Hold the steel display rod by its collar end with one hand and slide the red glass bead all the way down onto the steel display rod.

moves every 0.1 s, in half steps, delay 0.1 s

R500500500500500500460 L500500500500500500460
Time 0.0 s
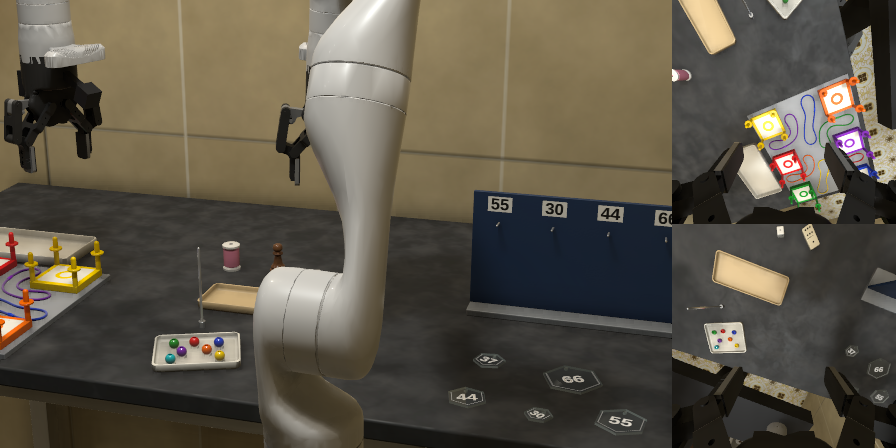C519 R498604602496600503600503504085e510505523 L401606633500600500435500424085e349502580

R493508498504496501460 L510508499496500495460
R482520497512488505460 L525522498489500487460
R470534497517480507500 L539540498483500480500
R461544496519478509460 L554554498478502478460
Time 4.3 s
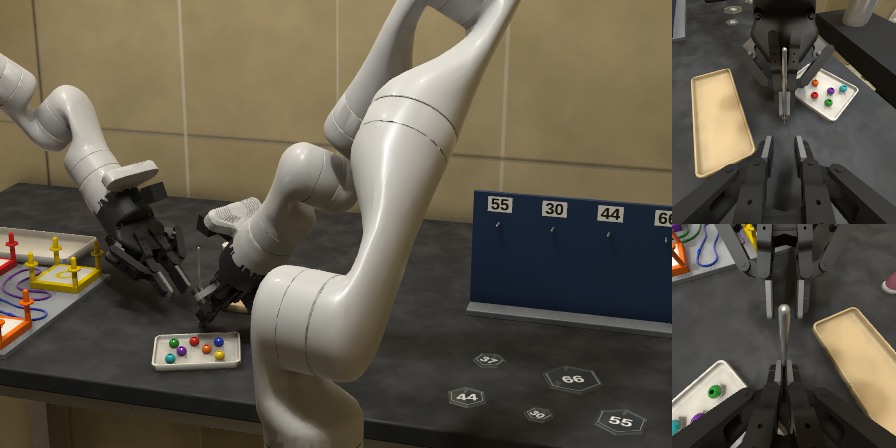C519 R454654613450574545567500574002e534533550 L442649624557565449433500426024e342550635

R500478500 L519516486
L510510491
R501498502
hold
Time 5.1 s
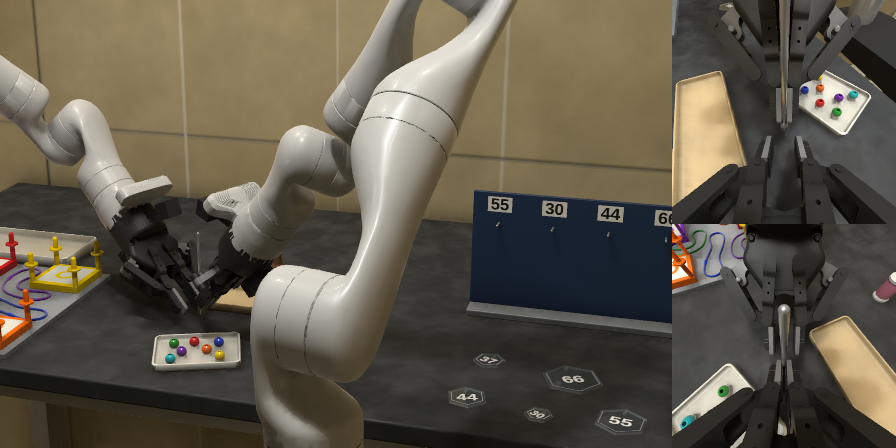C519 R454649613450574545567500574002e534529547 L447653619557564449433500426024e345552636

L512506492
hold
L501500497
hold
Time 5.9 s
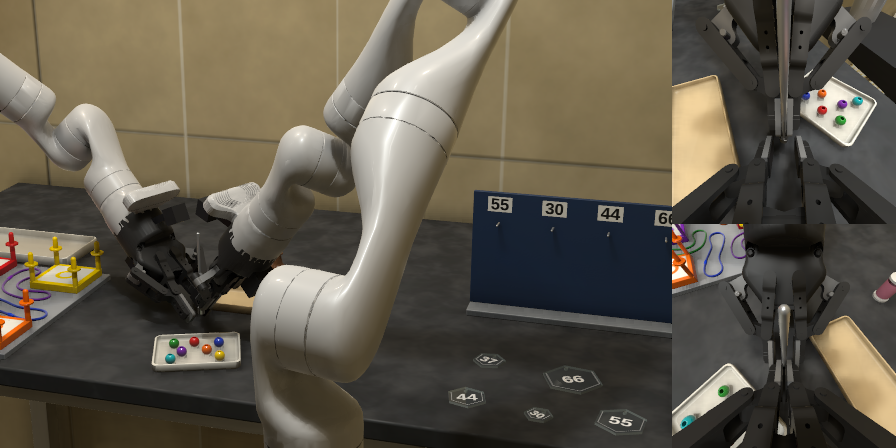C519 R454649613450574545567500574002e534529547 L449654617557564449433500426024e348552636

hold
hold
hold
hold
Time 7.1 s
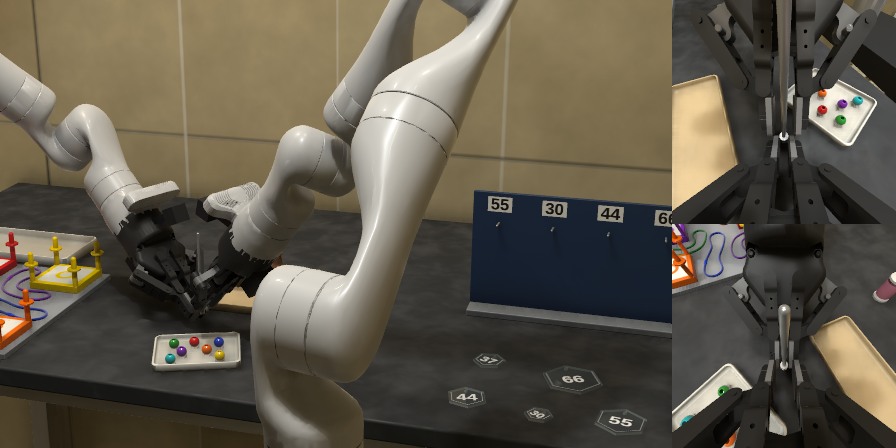C519 R454649613450574545567500574020e534529547 L449654617557564449433500426009e348553636

R507492489
R520478471500496500500
R515470449500492500500
R495474430500490500500
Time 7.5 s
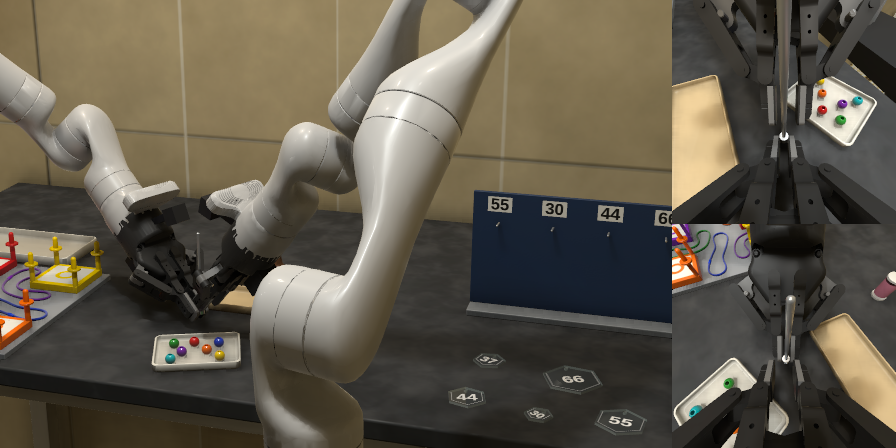C519 R456647610450574544566500575020e537528543 L449654617557564449433500426009e348553636

R476492430500488500500
R477512455500490500500
R483518480500492500500
R491510492
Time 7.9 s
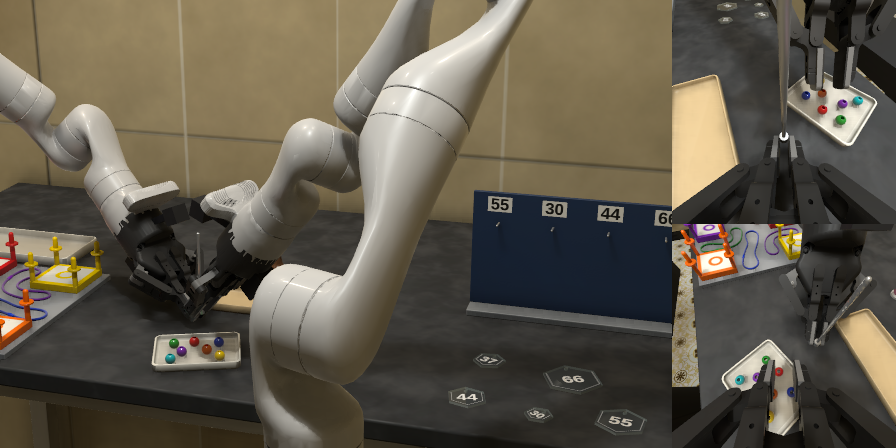C519 R453645597447574541560500580020e538525538 L449654617557564449433500426009e348553636

hold
hold
R499514503
R497528505
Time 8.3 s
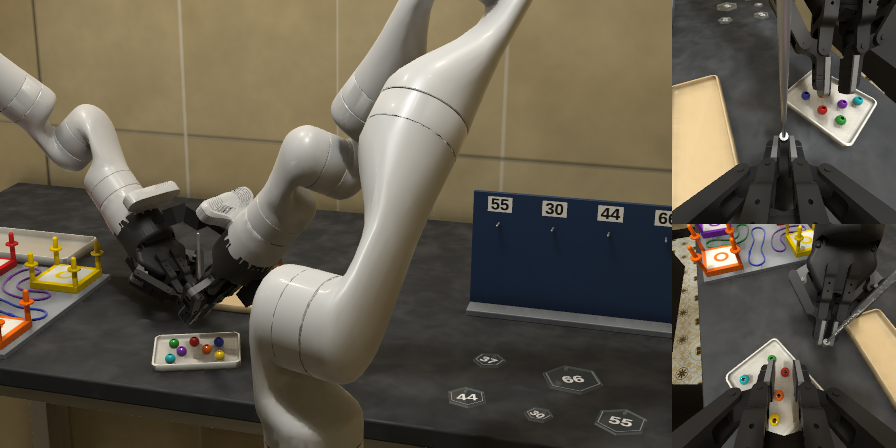C519 R452646596446574539559500581020e538525540 L449654617557564449433500426009e348553636

R497534503
R497532503
R498526501
R498516501
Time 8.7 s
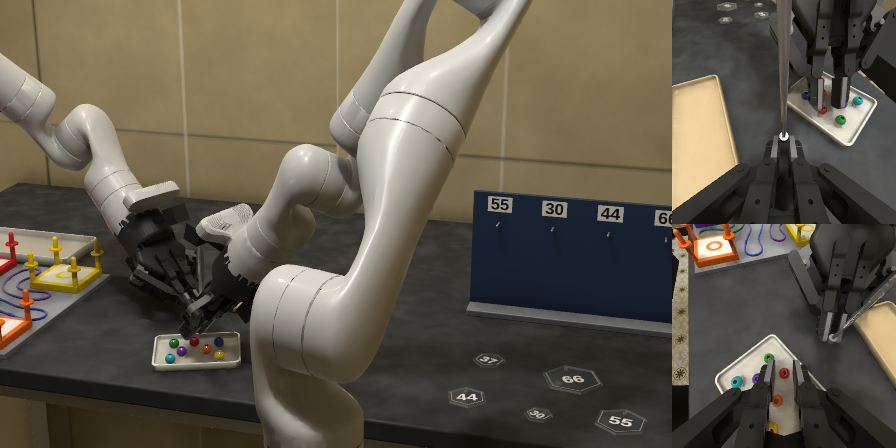C519 R451653597446574539559500581020e537530546 L449654617557564449433500426009e348553636

hold
R500502500
hold
R500500500500500500489
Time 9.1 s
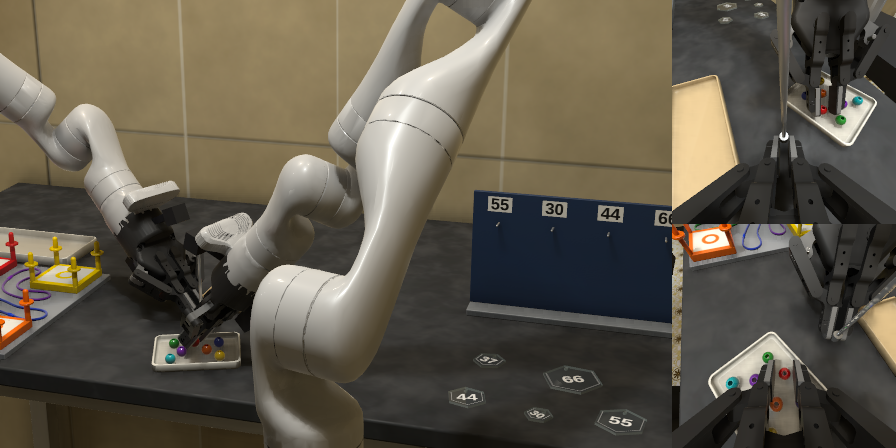C519 R451655597446574539559500581020e537532548 L449654617557564449433500426009e348553636

hold
hold
hold
hold
hold
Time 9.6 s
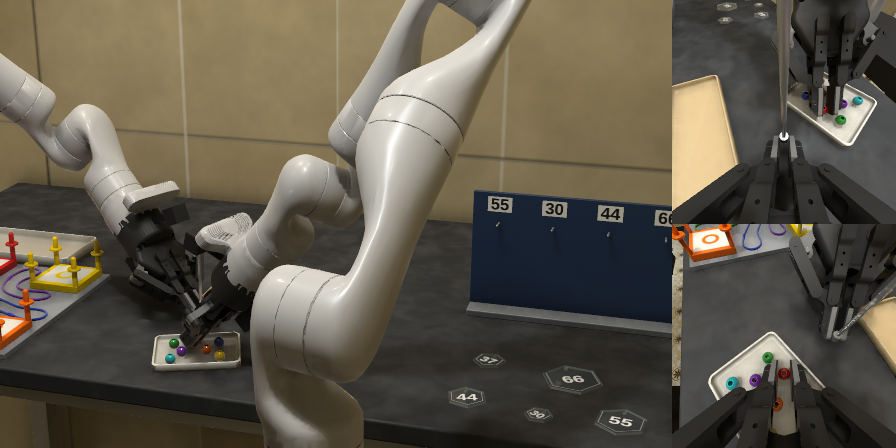C519 R451655597446574539559500581013e537532548 L449654617557564449433500426009e348553636

hold
R500500500500500500495
hold
hold
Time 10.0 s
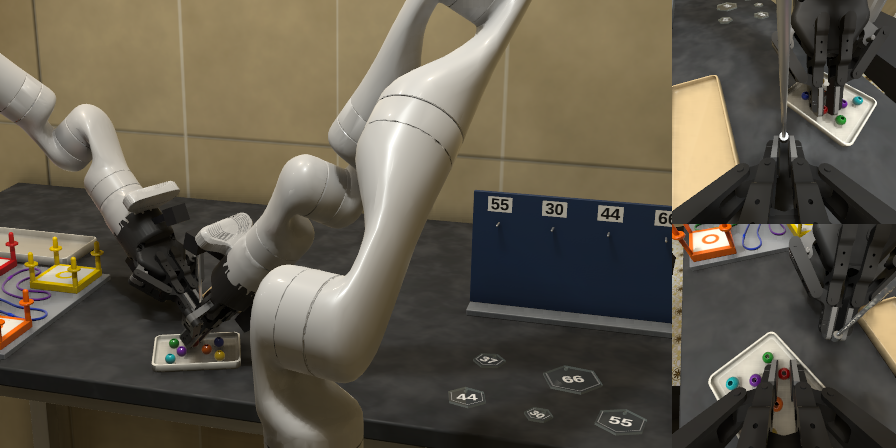C519 R451655597446574539559500581013e537532548 L449654617557564449433500426009e348553636

R501480502
R503458501500502500500
R508436504
R511422507498504501500
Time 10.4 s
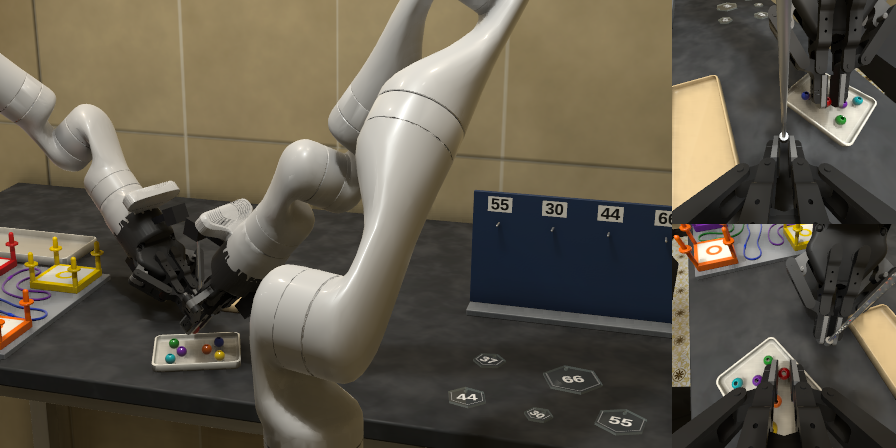C519 R451649597446574540560500580013e537528544 L449654617557564449433500426009e348553636

R515414514500506500500
R518416517500506500500
R523418526
R522424535501504502500
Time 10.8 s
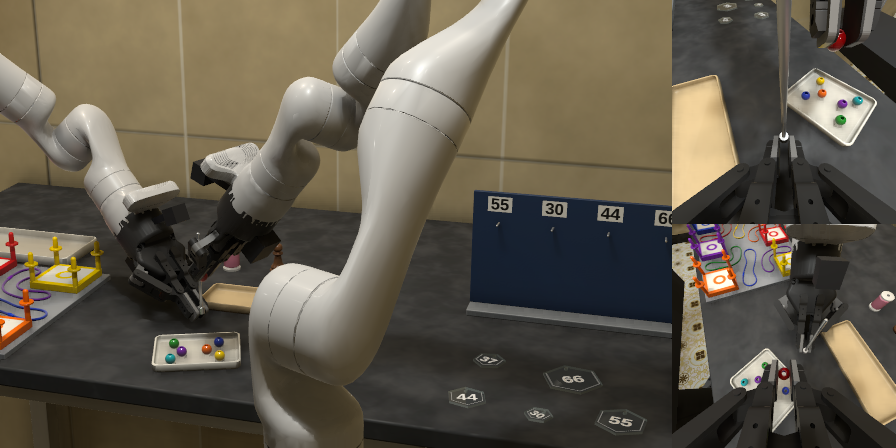C519 R455630600449575542563499578013e538518528 L449654617557564449433500426009e348553636

R510440545501506502500
R497458549498506501500
R488480542498504501500
R484496528502504499500
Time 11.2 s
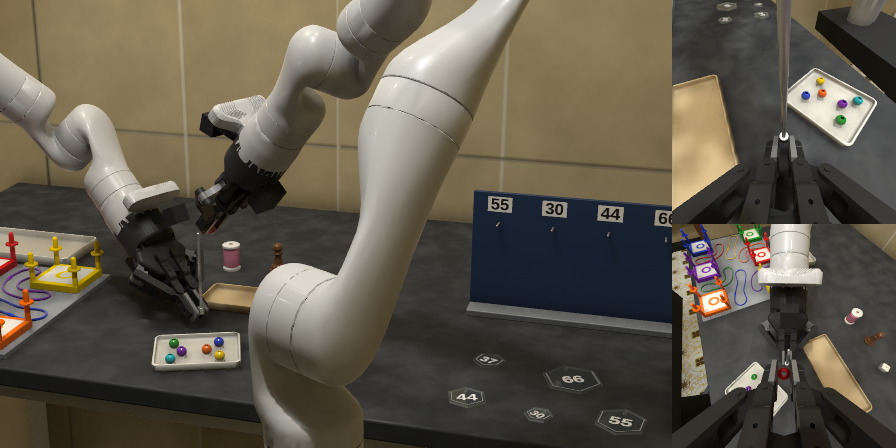C519 R457618610450575544566500575013e538515523 L449654617557564448433500426009e348553636

R487502512
hold
hold
hold
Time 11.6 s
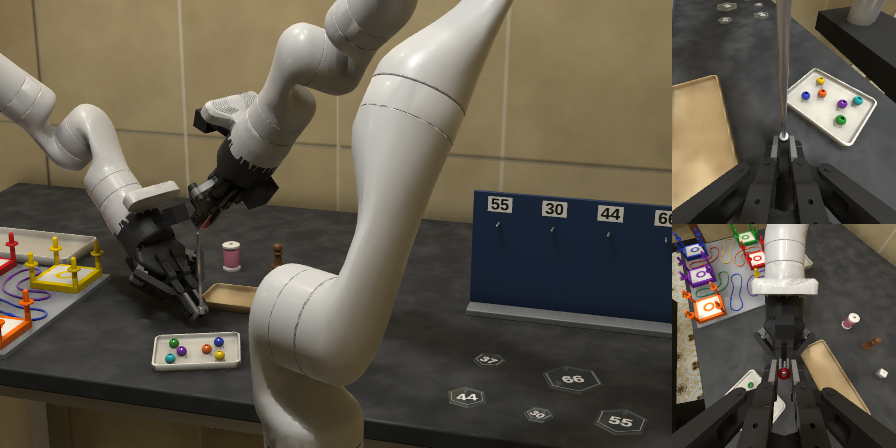C519 R455618612451574545567500574013e535514525 L449654617557564449433500426009e348553636

R492502509
R486506515
R487508512
R492508507
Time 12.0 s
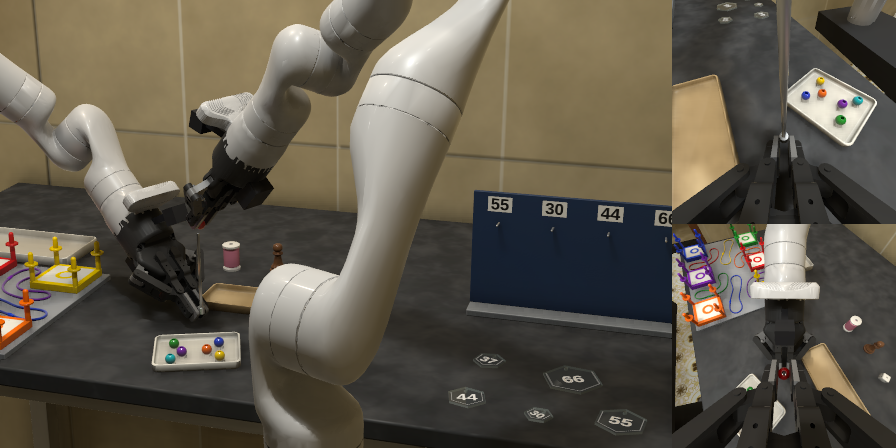C519 R453619614450574545567500574013e534515528 L449654617557564448433500426009e348553636

R495508504
R500506500
R502506499
R500506500
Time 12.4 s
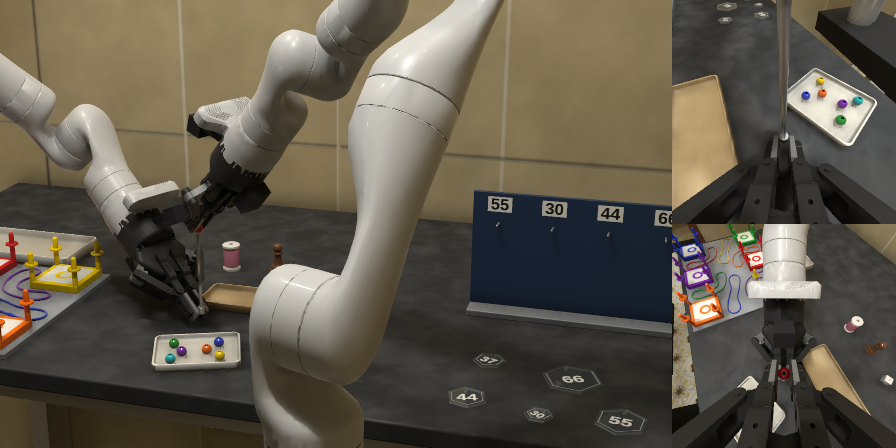C519 R452621615451574545567500574013e533515529 L449654617557564449433500426009e348553636

R500508500
R499508498
hold
R500502500
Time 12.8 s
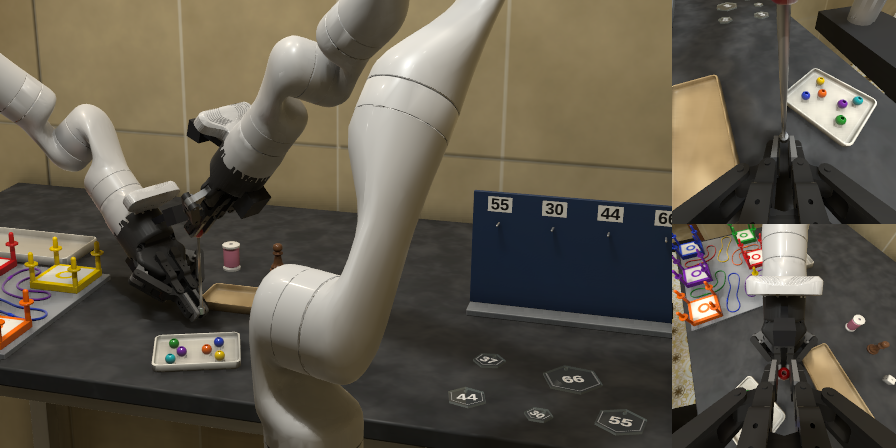C519 R452622615451574545567500574013e533516530 L449654617557564449433500426009e348553636

hold
R500500500498500501500
hold
hold
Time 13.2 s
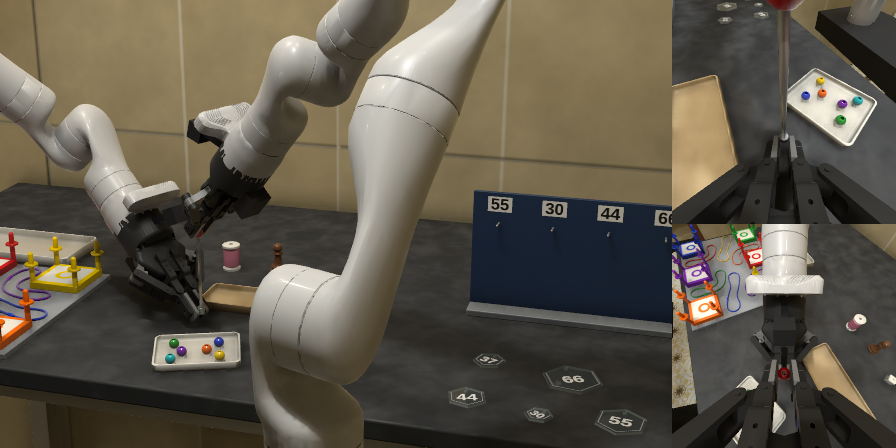C519 R452623615450575544567500574013e533516531 L449654617557564449433500426009e348553636

R500512500
R498528501
R500546500
R500554500
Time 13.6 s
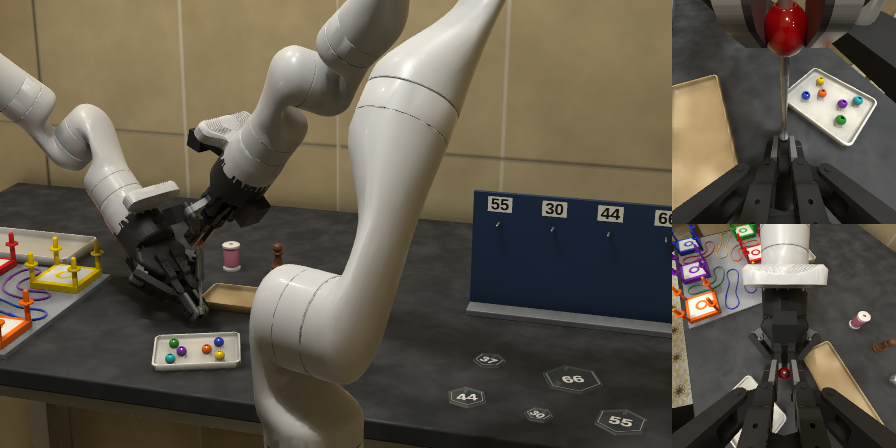C519 R452627615450575544567500574013e533518533 L449654617557564449433500426009e348553636

R499560498
R500560500
R500556500
R499548498
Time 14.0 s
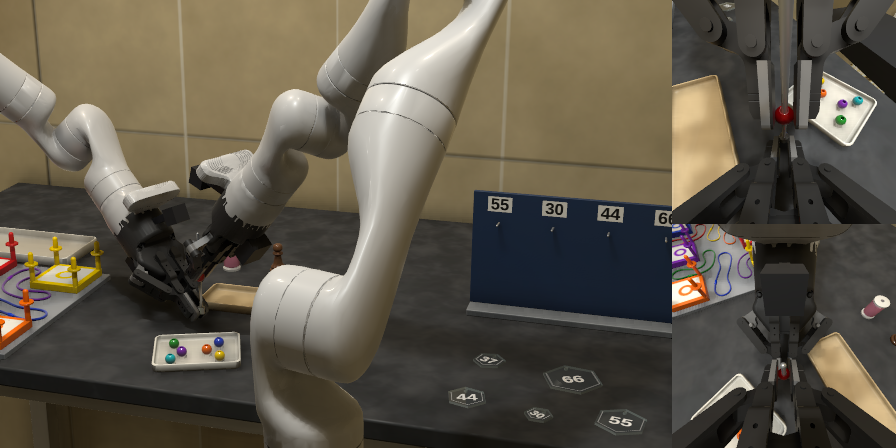C519 R452640615450575544567501574013e533524541 L449654617557564449433500426009e348553636

R500536500
R500526500
R500516500
R499510498
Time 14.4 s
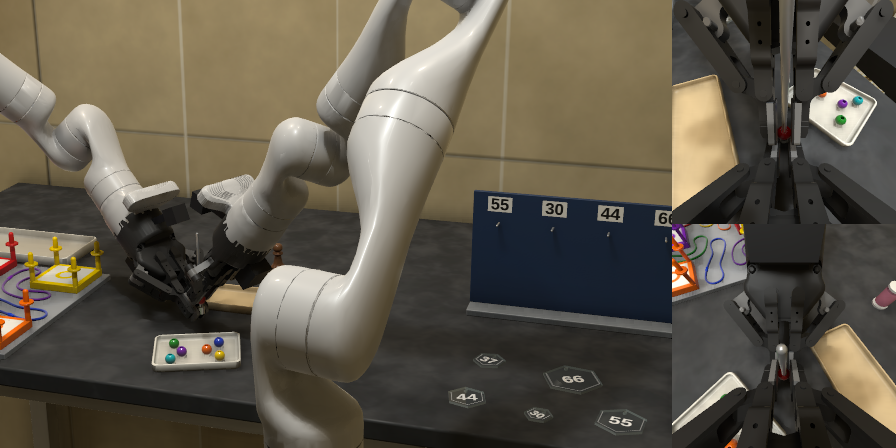C519 R452648615450575544567500574013e532528547 L449654617557564449433500426009e348553636

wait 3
R500500500500500500510
R500500500500500500506
hold
hold
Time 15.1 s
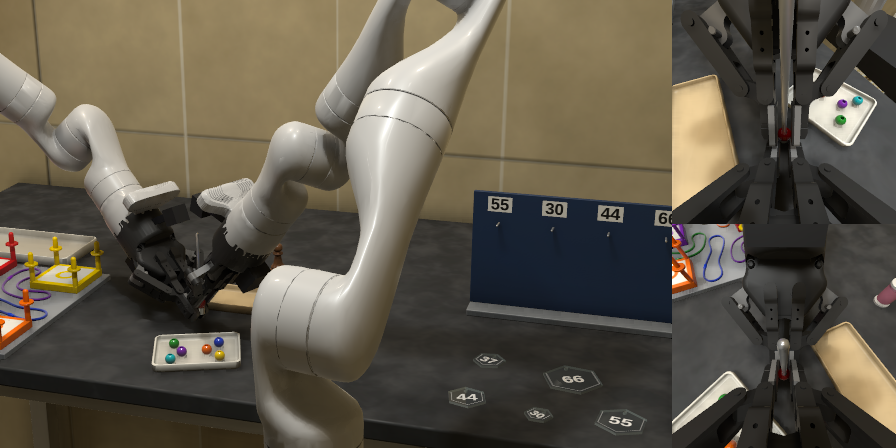C519 R452648615450575545567500574013e531529548 L449655617557564448433500426009e348553636

hold
hold
R502496499
R505492496
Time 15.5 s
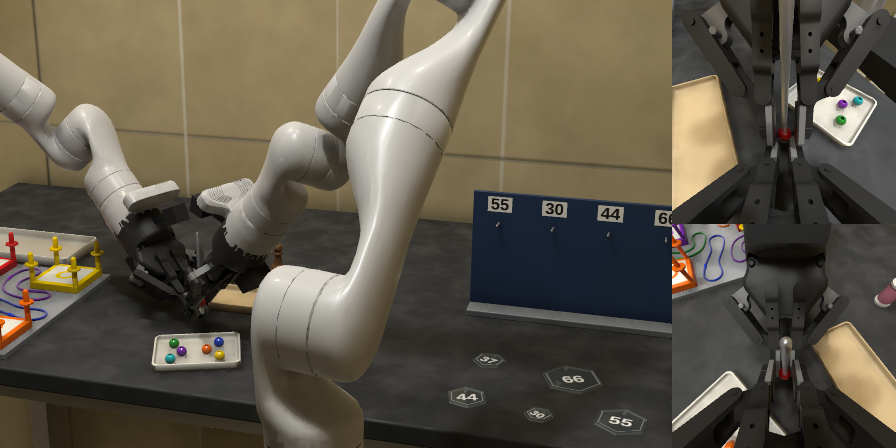C519 R452648614450575544567500574019e531529548 L449654617557564449433500426009e348553636

R509488495
R510490493
R506494494
hold
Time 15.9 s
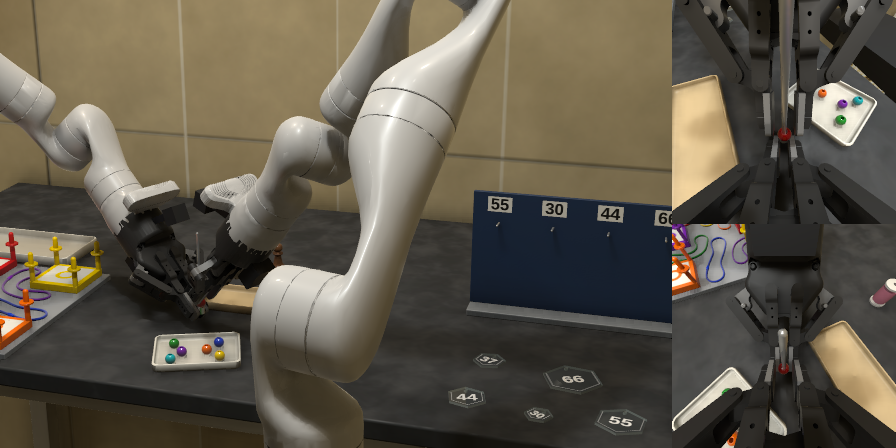C519 R453646613451575545567500574019e533527545 L449654617557564449433500426009e348553636

hold
R501500502500500500481
hold
R500500500
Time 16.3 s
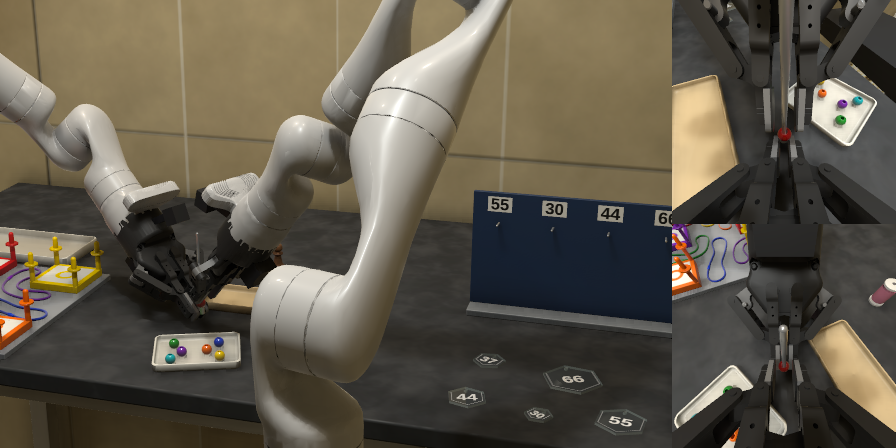C519 R454646613450575545567500574019e533527545 L449654617557564449433500426009e348553636

hold
hold
hold
hold
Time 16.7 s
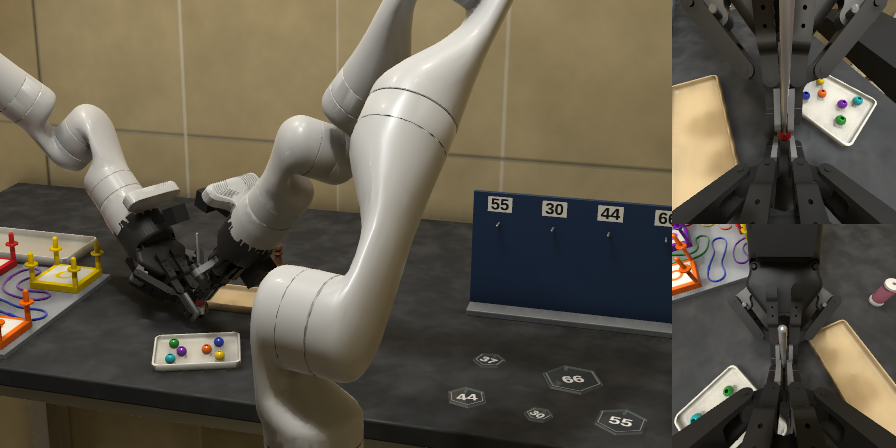C519 R454646613450575545567500574002e533527545 L449654617557564448433500426009e348553636

hold
L500500500500500500515
hold
hold
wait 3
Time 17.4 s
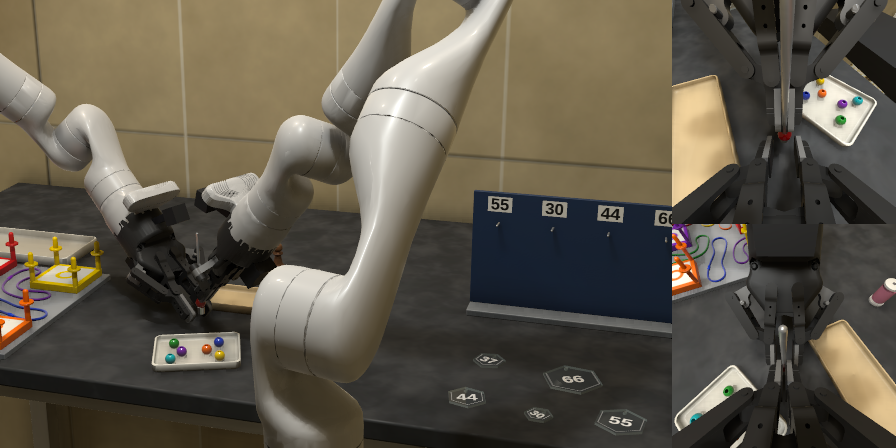C519 R454646613450575545567500574002e533527545 L449654617557564448433500426024e348553636

R500506500 L493498504
R500514500 L483494514
R500520500 L471486528
R502524499 L461476535
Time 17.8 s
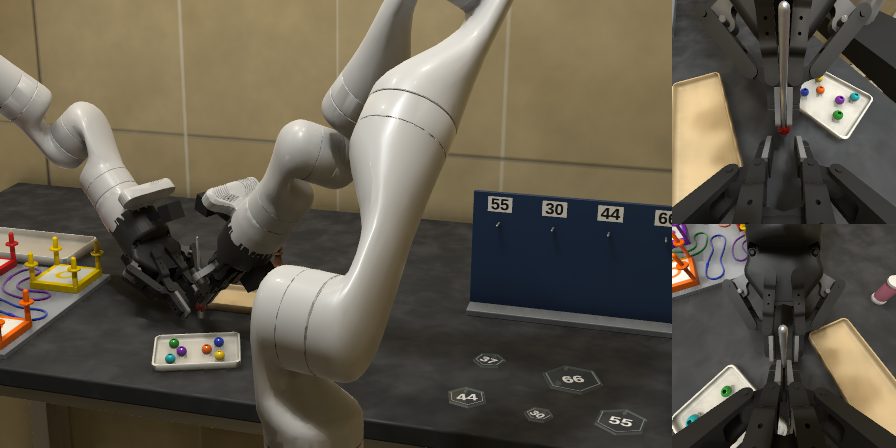C519 R454648613450575544567500574002e533528546 L447653619557564449433500426024e346552636

R500520500 L458470539
R499512498 L464468532
L474472523
L482478516
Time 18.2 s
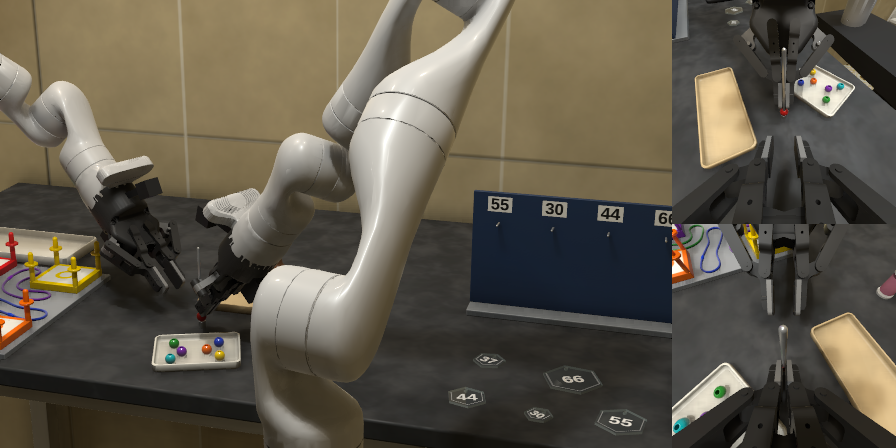C519 R454651613450574545567500574002e533530548 L438647627557564449433500426024e340549635

L489486512
R500502500500500500500
hold
hold
hold
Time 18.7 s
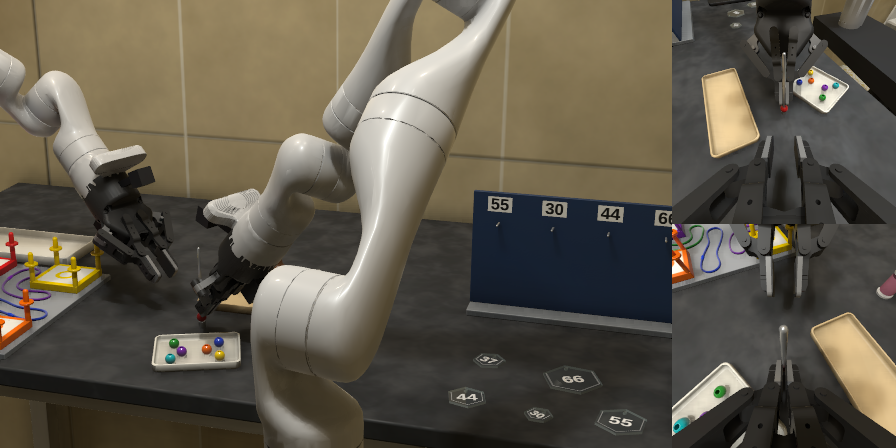C519 R454651613450574545567500574002e533531548 L436644629557564449433500426024e338547634

R500502500500500500522
hold
hold
hold
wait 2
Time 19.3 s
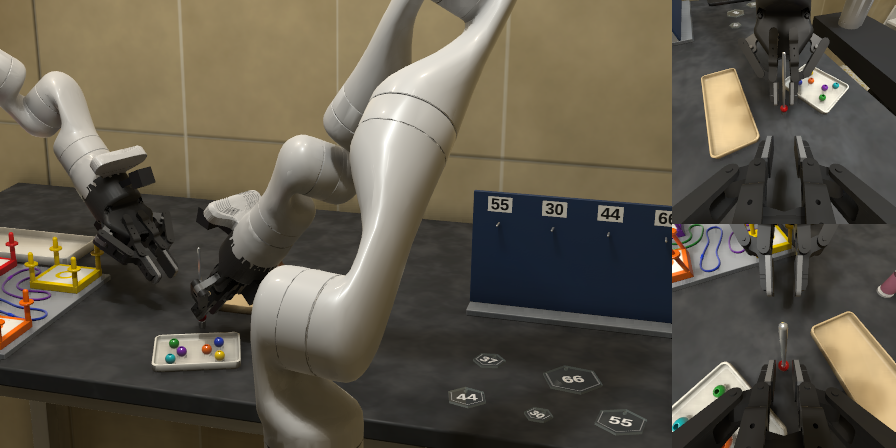C519 R454652613450574545567500574026e534531549 L436644629557564448433500426024e338548634

R502498499
R513490488
R528480474
R541464464
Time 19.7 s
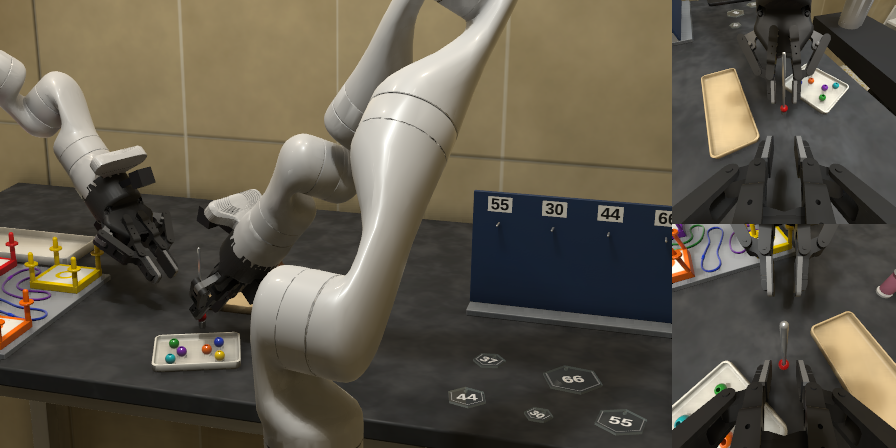C519 R455651612450574545567500574028e535530547 L436645629557564448433500426024e338548634

R548450460
R545444463
R536448468
R526460477
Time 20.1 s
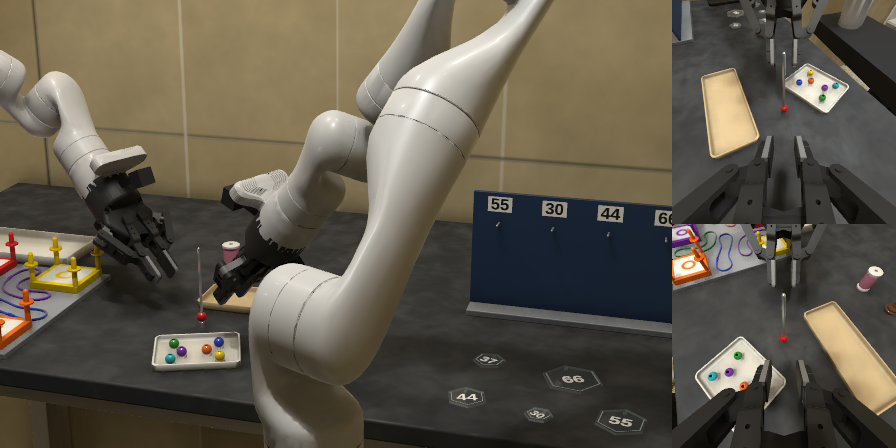C519 R465641603451574545567500574028e544524532 L436644629557564448433500426024e338548634

R517474486
R507486496
hold
R500500500
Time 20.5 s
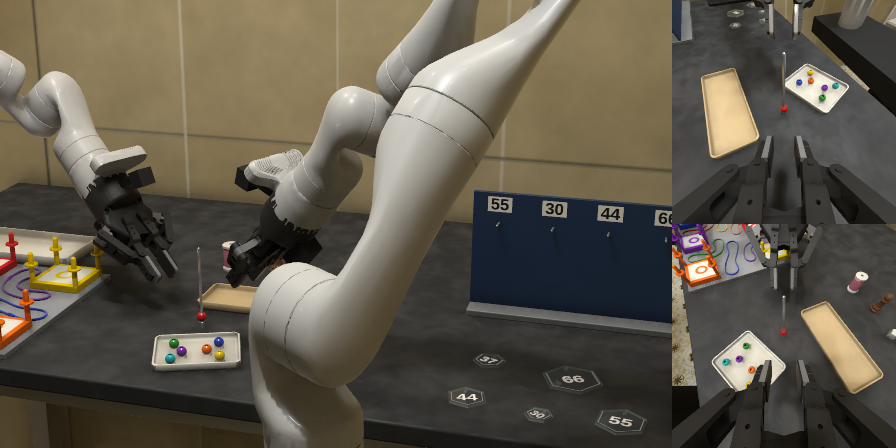C519 R469634600451574545567500574028e549521523 L436644628557564448433500426024e338548634

hold
hold
hold
hold
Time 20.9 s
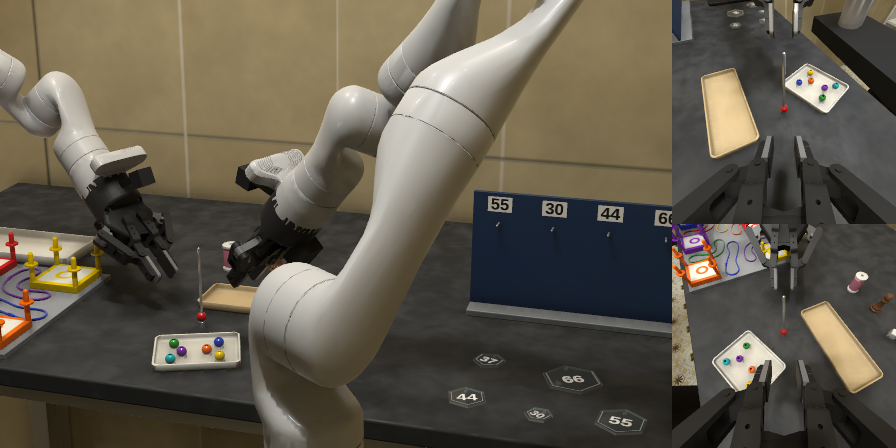C519 R469634600450574545567500574028e549521523 L436644629557564448433500426024e338548634

hold
hold
hold
hold
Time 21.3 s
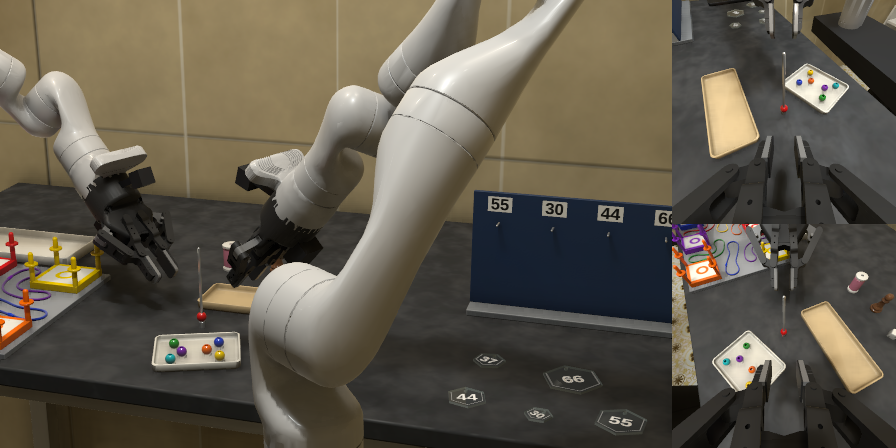C519 R469634600450574545567500574028e549521523 L436644629557564448433500426024e338548634

hold
hold
hold
hold
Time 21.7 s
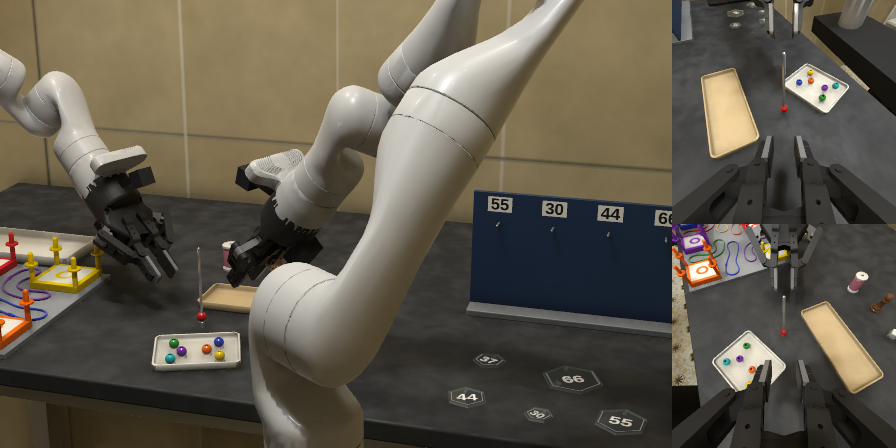C519 R469634600450574545567500574028e549521523 L436644629557564448433500426024e338548634

done
